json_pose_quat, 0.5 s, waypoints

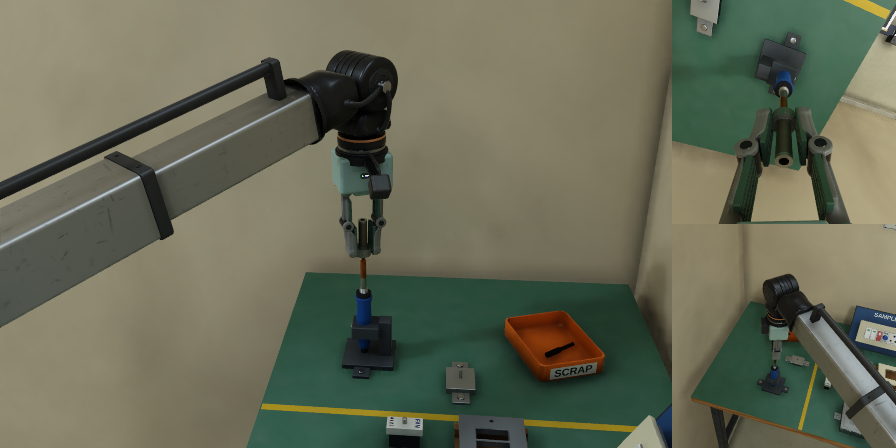R 692 -545 988, 0 0 -100, -37 93 0, 19. Camera -247 -640 1459, 90 13 -42, 13 -99 -3
{"arm": {"position": [0.692, -0.545, 0.988], "rotation": [0.002, 0.187, -0.982, -0.001], "gripper": 0.019}}

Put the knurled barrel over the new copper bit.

{"arm": {"position": [0.692, -0.545, 0.957], "rotation": [0.000, 0.299, -0.954, 0.001], "gripper": 0.000}}
